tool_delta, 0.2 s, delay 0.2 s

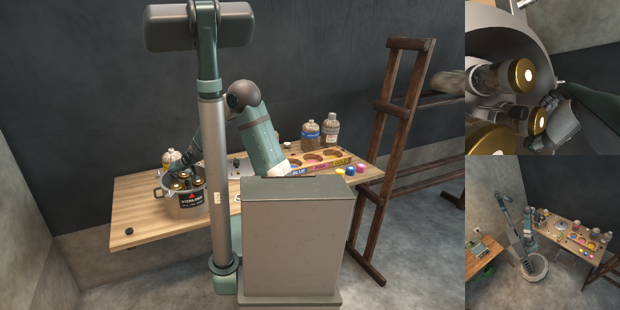R -253 632 1029, 7 81 58, -99 1 12, 65, tips 15 7 124, 23 88 126, 7 86 126. Base. Camera 762, -2 46 89, 100 4 0

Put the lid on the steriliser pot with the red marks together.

R470495467502504505489t500506500i500496500m500494500 B500500500
